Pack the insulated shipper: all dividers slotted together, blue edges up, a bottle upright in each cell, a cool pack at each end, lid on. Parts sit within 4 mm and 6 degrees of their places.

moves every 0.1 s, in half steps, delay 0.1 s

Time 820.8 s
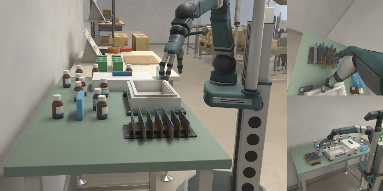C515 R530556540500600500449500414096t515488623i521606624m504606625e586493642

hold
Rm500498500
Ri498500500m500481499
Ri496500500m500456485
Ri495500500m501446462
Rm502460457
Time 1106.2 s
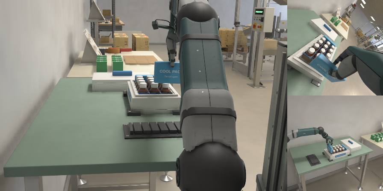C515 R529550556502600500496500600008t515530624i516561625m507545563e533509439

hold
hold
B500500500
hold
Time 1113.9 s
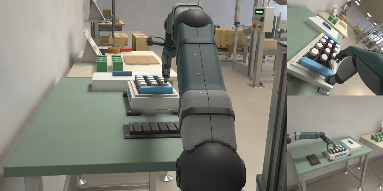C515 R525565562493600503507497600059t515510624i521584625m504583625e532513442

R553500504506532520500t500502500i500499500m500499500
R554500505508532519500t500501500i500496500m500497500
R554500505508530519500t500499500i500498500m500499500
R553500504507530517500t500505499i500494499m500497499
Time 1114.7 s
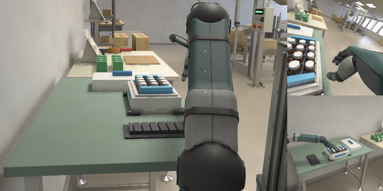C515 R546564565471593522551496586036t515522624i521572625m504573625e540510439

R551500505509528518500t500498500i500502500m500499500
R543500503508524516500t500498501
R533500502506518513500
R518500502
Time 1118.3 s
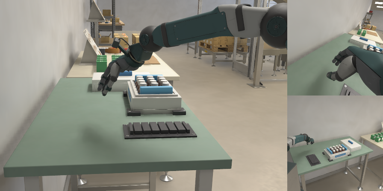C515 R471565502451585482465500594036t515522625i521572625m504572625e580509436

B445495584
B445495584
B446495582
B447495581
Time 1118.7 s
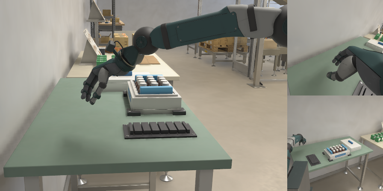C515 R464565477458585470442500581036t515522625i521572625m504572625e587509441

B448495579
B449495577
B451496574
B453496570
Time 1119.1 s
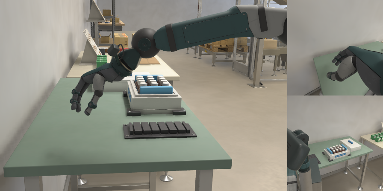C515 R465565452467585460424500565036t515522625i521572625m504572625e593509447

B455496567
B456496565
B459497559
R500500500 B461497555
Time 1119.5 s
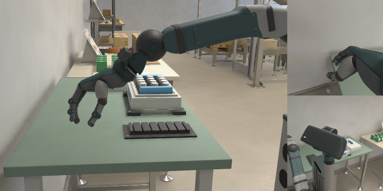C515 R471565429477585453411500545036t515522625i521572625m504572625e597509456

B464498551
B467498548
B470498543
R499500498 B472498539
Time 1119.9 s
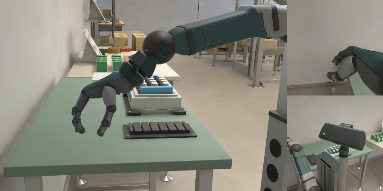C515 R477565416484585451405500531036t515522625i521572625m504572625e598509460

B475499533
B478499528
R500500500 B481499525
B484499522
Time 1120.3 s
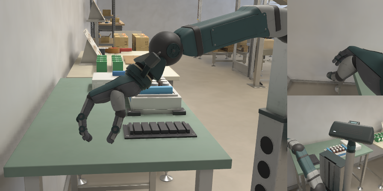C515 R483565407489585449402500521036t515522625i521572625m504572625e598509464

B487499517
R500500500 B490499512
B494500508
B497500504
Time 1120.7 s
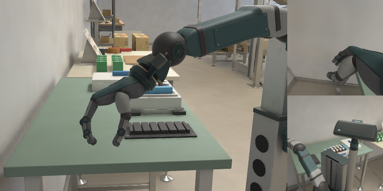C515 R485565404492586449401500516036t515522625i521572625m504572625e598509467

B497500499
B491500489
B483500475
R497498507 B474501460
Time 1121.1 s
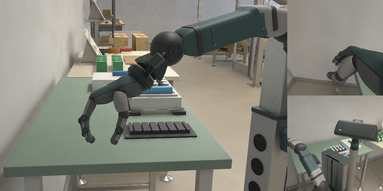C515 R483565408491586449401500517036t515522625i521572625m504572625e597509469

B467501446
B460502434
R498500501 B455503425
R499500503498502501500 B450504419
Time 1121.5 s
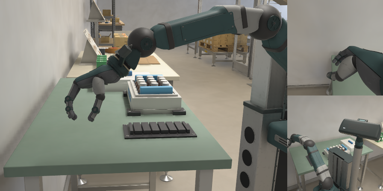C515 R464565448484586451405500531036t515522625i521572625m504572625e587509488

B447505417
R501498502500500500500 B446505416
B446506417
B448506420
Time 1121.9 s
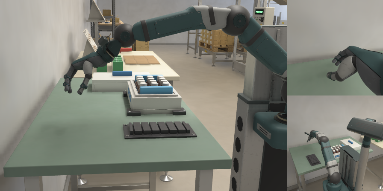C515 R447565514472585456415500553036t515522625i521572625m504572625e576509523

B450505427
B454505435
R502500499 B460504443
B467503455
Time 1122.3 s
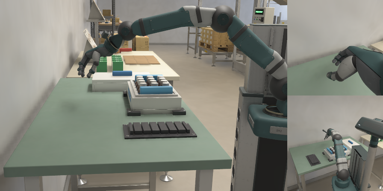C515 R446565583463585464430500572036t515522625i521572625m504572625e574509566

R499498496 B474503467
R501500497 B482502477
R501500497 B491502490
R499500496
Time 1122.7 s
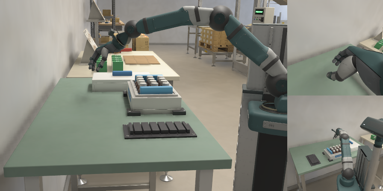C515 R450565604460585466436500577036t515522625i521572625m504572625e576509577

hold
hold
hold
hold
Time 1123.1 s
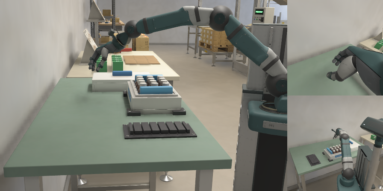C515 R450565603460585466436500576036t515522625i521572625m504572625e576509578

hold
B501500499
B504500493
B511500480
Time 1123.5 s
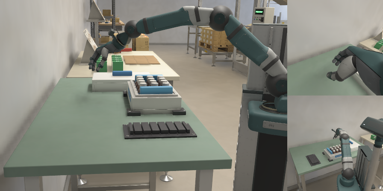C515 R450565604460585467436500577036t515522625i521572625m504572625e576509578

R500500500 B519499463
R500500500 B526499447
R501500502 B532498435
R501500502 B537497426
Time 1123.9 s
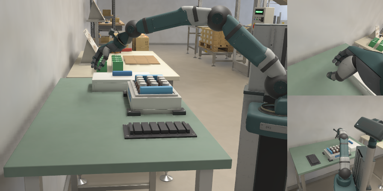C515 R451565614457585471444500583036t515522625i521572625m504572625e574509576

B540496419
R498500501 B541496418
B541496420
B540496423
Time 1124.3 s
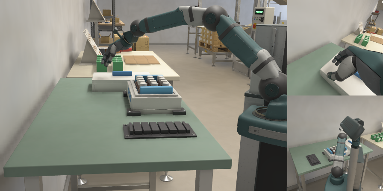C515 R459565642451585482466500594036t515522625i521572625m504572625e569510574

B538496429
B533496438
R500500500 B527497451
B521498464
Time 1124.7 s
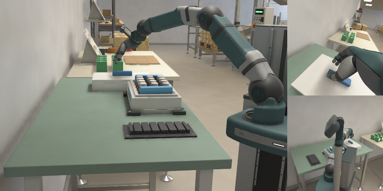C515 R469565660449585491483500599036t515522625i521572625m504572625e566510574

R499500498 B514498479
R499500498 B506498491
R499500498
hold
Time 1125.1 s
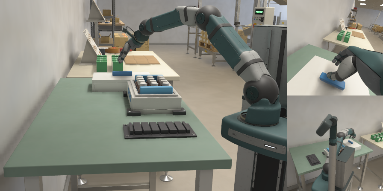C515 R472565664448585494488500599036t515522625i521572625m504572625e564509573

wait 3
B500500500
hold
hold
R507518493
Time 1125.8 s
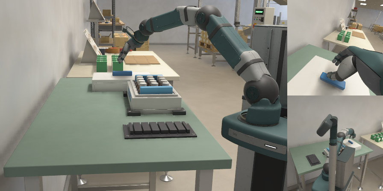C515 R472565664448585494488500599036t515522625i521572625m504572625e564509573

R515538486
R516548485
R514550488
R507546493
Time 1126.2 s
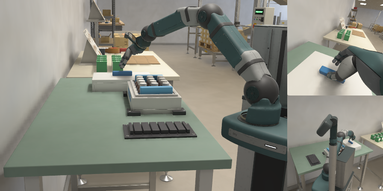C515 R475573661448585494488500599036t515522625i521572625m504572625e565508572

R502536499
R500522500
hold
hold
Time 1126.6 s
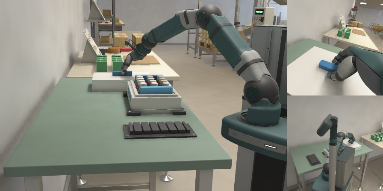C515 R475579661448585494488500599036t515522625i521572625m504572625e564509573

Rt500506500i500496500m500495500
R500500500
Rt500506500i500496500m500495500
Rt500505500i500496500m500495500
Rt500505500i500496500m500495500
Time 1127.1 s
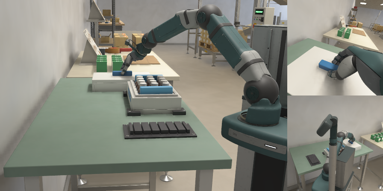C515 R475579661448585494488500599024t515528625i521568625m504566625e564509573

Rt500500499i500496500m500500501
Ri500496500m500501499
Rt500507498i500498499m500497498
Rt501519495i500492497m500493497
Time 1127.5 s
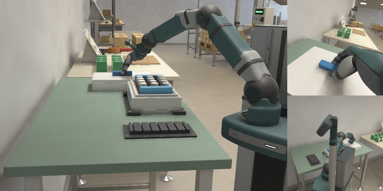C515 R475579661448585494488500599022t515528624i521565625m504566625e564509573

Rt503528491i499486495m500490497
Rt503529489i499483494m500490497
Rm501489496
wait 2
R500484500
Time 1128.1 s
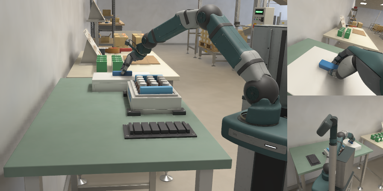C515 R475579661448585494488500599018t515531624i520564625m504565625e564509573

R500464500
R503436498
R508416495
R516404492
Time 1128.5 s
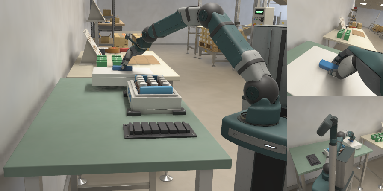C515 R476570661448585494488500599018t515531624i520564625m504565625e566507572

R526404485500502500500
R546414475
R559430466500504500500
R559456466500504500500
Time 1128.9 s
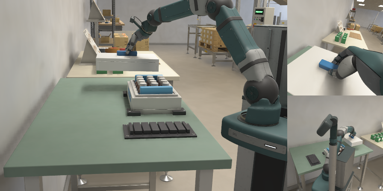C515 R483551657448585495490500599018t515531624i520564625m504565625e572499565

R546482472500504500500
R526496485
hold
R502498499
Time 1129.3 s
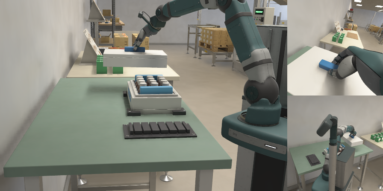C515 R492547652447585496492499600018t515531624i520564625m504565625e580493558

hold
hold
B497500503
B492500509
B487500516
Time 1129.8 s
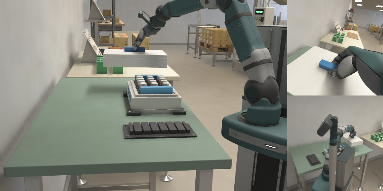C515 R491548652448585496491500600018t515531624i520564625m504565625e580493558

B481500522
R499498498 B475499528
B470499534
B465499539
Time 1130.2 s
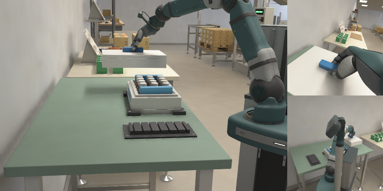C515 R489547647448585491482500598018t515531624i520564625m504565625e586493562

B460499545
B456498552
R500498500 B452497558
B447497563
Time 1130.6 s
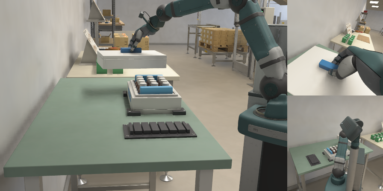C515 R487547641450585484470500595018t515531624i520564625m504565625e593493568

R502498499 B443497566
R503498501500500500500 B440496570
B437496575
B435495577
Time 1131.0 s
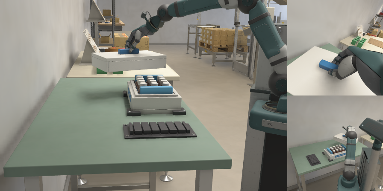C515 R485547631454585474450500587018t515531624i520564625m504565625e604493581

R500498500 B433495579
B431495581
B429494582
B429494584
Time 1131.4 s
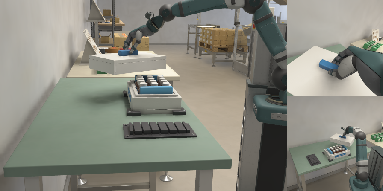C515 R486547619462585464431500572018t515531624i520564625m504565625e613493599

R499500498 B428494584
B428494583
Rt504527490m500488495 B428494584
B430494583
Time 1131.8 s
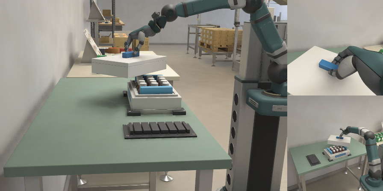C515 R490548606472585455415500552018t515531624i520564625m504565625e618493619

B431494581
B433494578
B435495575
B437495572
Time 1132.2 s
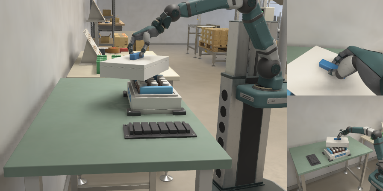C515 R497548595486585449404500527018t516531624i520564625m504564625e616493645

B440495569
R500498500 B444496565
R500498500 B448496558
B452497554
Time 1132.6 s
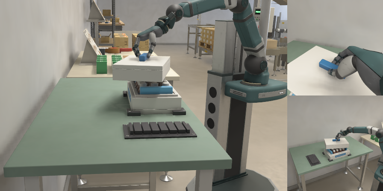C515 R505548587497585448400500506018t516531624i520564625m504564625e611493661

B456497548
R500498500t502527489 B461498543
B465498537
B470498530
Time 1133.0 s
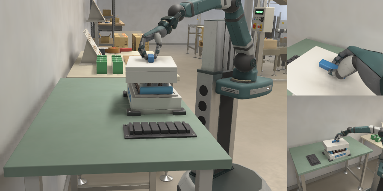C515 R511548583504585448400500492018t516531624i520564625m504564625e605493672

B476499524
R500498500 B482499516
R500498500 B487499512
R499498503 B492499507
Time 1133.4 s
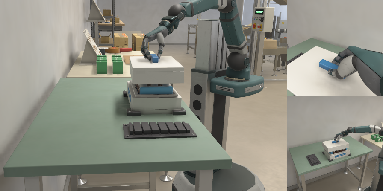C515 R513548582507585448401500486018t516531624i520564625m504564625e602493676

hold
Rt501527489i500483494
R502498499
hold
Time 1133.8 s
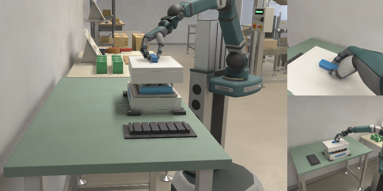C515 R513548583507585448401500485018t516531624i521564625m504564625e601493677

hold
hold
hold
hold
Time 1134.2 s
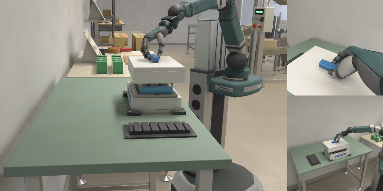C515 R513548582508585448401500485018t515531624i521564625m504564625e601493677

hold
hold
hold
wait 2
R499508517501500502500
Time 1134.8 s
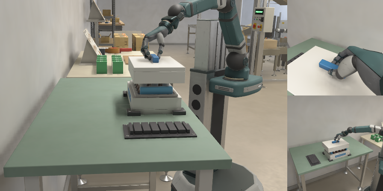C515 R513548582508585448401500485018t515531624i521564625m504564625e601493677

R498518533502500503500
R496526534502500503500
R496532524502500503500
R498536511
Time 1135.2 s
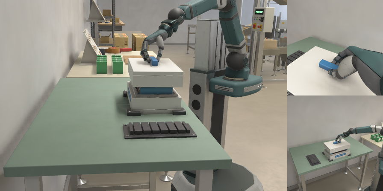C515 R512552588506586450401498485018t515531624i521564625m504564625e602492679

R499536506
R499528503
R500518500
R500514500
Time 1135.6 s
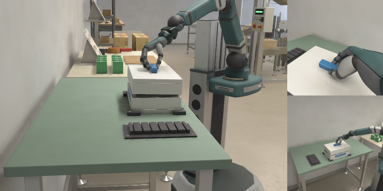C515 R512559589505586450401497485018t515531624i521564625m504564625e601492679

R501514502
R501514502
R500512500
hold
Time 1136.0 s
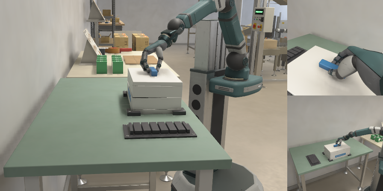C515 R512563589505586450401497485018t516531624i521564625m504564625e601493678

Rt501526490
hold
hold
R500498500 B500500500
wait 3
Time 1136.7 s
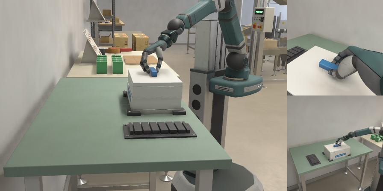C515 R512563589505586450401498485018t516531624i521564625m504564625e600493678

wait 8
R500500500t500521493i500486496m501490496
R498502501t500508498i500495499m500496499
R499504503t500499500i500501500m500501500
Rt500497500i500503500m500503500
Rt499496500i500505500m500505500
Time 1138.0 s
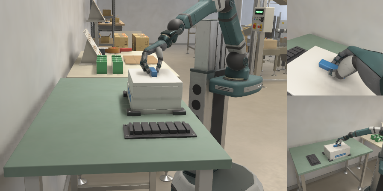C515 R512563589505586450401497485021t516529625i521566625m504566625e600493678

Rt499492500i500507500m500507500
Ri500504500m500507500
Rt500496500i500501500m500506500
R500496500t500496500i500503500m500508500
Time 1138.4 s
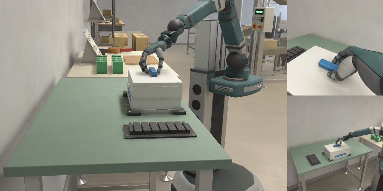C515 R512563589505586450401497485035t515522625i521572625m504572625e600493678

R502468503t500485500i500515500m500519500
R507436507t500483500i500517500m500517500
R525424524m500509500
R545428543500502500500m500501500
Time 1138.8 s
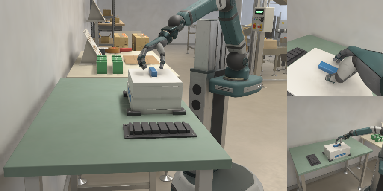C515 R513554590505586450401497485066t515508625i521587625m504590625e605490682

R556434556
R560438559
R562442558
R561444556
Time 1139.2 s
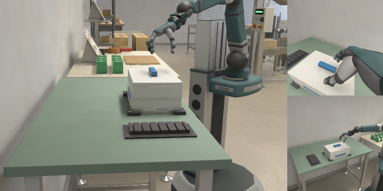C515 R525540602504586449401497486070t515504625i521589625m504590625e619484695

R551452548
R539464537
R520480520
R507494507499500498500
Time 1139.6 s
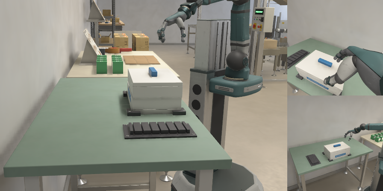C515 R535531612504586449401497487070t515504625i521589625m504590625e628483703

R502500499
R501500497500500500500
hold
hold
